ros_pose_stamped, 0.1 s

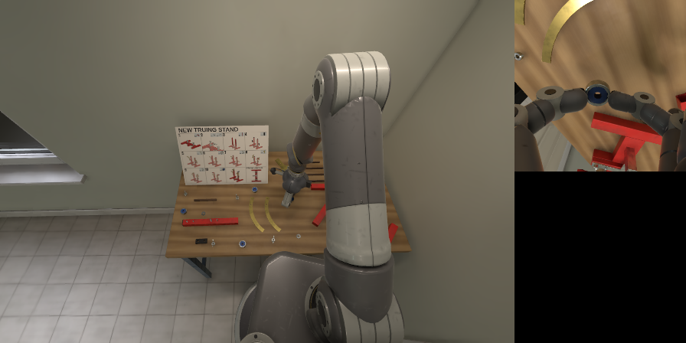R 466 122 113, -11 -3 -99, 96 -27 -10, 21, tips 0 -26 159, 30 108 170, 0 19 160, -30 100 175. Base. Camera 9 172 980, 54 12 -83, 22 -98 0
pose: {position: {x: 0.4662, y: 0.1224, z: 0.1131}, orientation: {x: -0.795, y: -0.603, z: 0.054, w: 0.022}}
gripper: {position: 0.0215}
thumb: {thumb_x: 0.0000, thumb_y: -0.0260, thumb_z: 0.1586}
index: {index_x: 0.0303, index_y: 0.1082, index_z: 0.1702}
middle: {middle_x: 0.0000, middle_y: 0.0188, middle_z: 0.1604}
ring: {ring_x: -0.0303, ring_y: 0.1000, ring_z: 0.1746}
base: {forward: 0.0000, left: 0.0000, turn_left: 0.000}

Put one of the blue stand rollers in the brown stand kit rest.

pose: {position: {x: 0.4676, y: 0.1237, z: 0.1131}, orientation: {x: -0.768, y: -0.637, z: 0.053, w: 0.024}}
gripper: {position: 0.0070}
thumb: {thumb_x: 0.0000, thumb_y: -0.0175, thumb_z: 0.1542}
index: {index_x: 0.0303, index_y: 0.1084, index_z: 0.1703}
middle: {middle_x: 0.0000, middle_y: 0.0054, middle_z: 0.1538}
ring: {ring_x: -0.0303, ring_y: 0.0997, ring_z: 0.1748}
base: {forward: 0.0001, left: 0.0000, turn_left: 0.000}
